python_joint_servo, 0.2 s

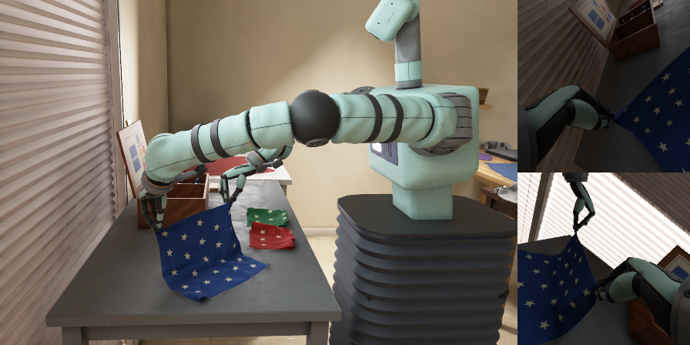R joints 77 42 -76 118 53 -93 128, 502 -13 145, 18 22 -96, 98 2 19, 0, tips 13 38 104, 19 43 106, 3 35 104. L joints 96 45 -101 55 -55 49 132, 662 148 145, -11 -6 -99, -67 74 3, 0, tips 12 -37 104, 18 -40 105, 4 -34 103. Torso joints 216. Base. Camera 520 1014 478, -9 -97 -24, -100 8 3
right.servo_j([1.348, 0.739, -1.319, 2.058, 0.927, -1.619, 2.234])
right.gripper.move(0.000)
right.move_thumb(0.013, 0.038, 0.104)
right.move_index(0.019, 0.043, 0.106)
right.move_middle(0.003, 0.035, 0.104)
left.servo_j([1.681, 0.780, -1.761, 0.968, -0.963, 0.856, 2.303])
left.gripper.move(0.000)
left.move_thumb(0.012, -0.037, 0.104)
left.move_index(0.018, -0.040, 0.105)
left.move_middle(0.004, -0.034, 0.103)
torso.move(0.216)
base.move(0.000, 0.000, 0.000)

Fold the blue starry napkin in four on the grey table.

right.servo_j([1.346, 0.736, -1.322, 2.055, 0.924, -1.621, 2.234])
right.move_thumb(0.015, 0.055, 0.096)
right.move_index(0.016, 0.028, 0.099)
right.move_middle(0.004, 0.032, 0.101)
left.servo_j([1.678, 0.777, -1.760, 0.963, -0.963, 0.857, 2.300])
left.move_thumb(0.015, -0.057, 0.095)
left.move_index(0.016, -0.026, 0.098)
left.move_middle(0.004, -0.032, 0.102)
